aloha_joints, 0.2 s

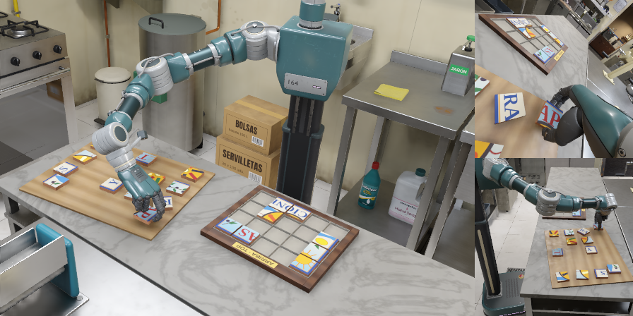R joints 66 49 -73 61 113 -70 -76, 605 -274 47, 0 0 -100, 22 98 -1, 49, tips 15 15 124, 23 79 125, 6 80 125, -10 41 58, -21 40 52. Torso joints 764. Base. Camera 1572 273 897, -82 -26 -52, -34 94 6
[1.158, 0.861, -1.266, 1.062, 1.970, -1.222, -1.335, 0.51, 0.015, 0.015, 0.124, 0.023, 0.079, 0.125, 0.006, 0.080, 0.125, -0.010, 0.041, 0.058, -0.021, 0.040, 0.052, 0.764, 0.000, 0.000, 0.000]

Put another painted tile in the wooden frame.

[1.163, 0.918, -1.287, 1.271, 1.887, -1.063, -1.018, 0.36, 0.016, 0.029, 0.122, 0.023, 0.072, 0.124, 0.006, 0.072, 0.124, -0.010, 0.041, 0.057, -0.021, 0.041, 0.052, 0.764, 0.000, 0.000, 0.000]
